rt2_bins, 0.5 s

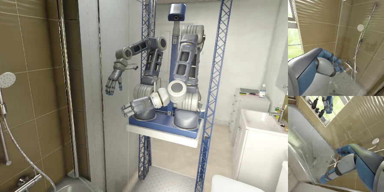R 405 -220 1160, 0 0 -100, 100 0 0, 81, tips 13 -10 103, 18 89 104, 3 90 105, -11 90 102. L 612 -45 1158, -17 -84 -52, -97 23 -6, 8, tips 13 -27 104, 18 -48 106, 4 -48 106, -11 -47 103. Camera 1204 286 1422, -88 -38 -29, -40 92 3

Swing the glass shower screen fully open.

0 128 128 128 128 128 128 0 128 128 128 128 128 128 128 128 128 128 128 128 137 125 128 127 126 125 249 128 123 128 128 125 128 128 126 128 128 126 128
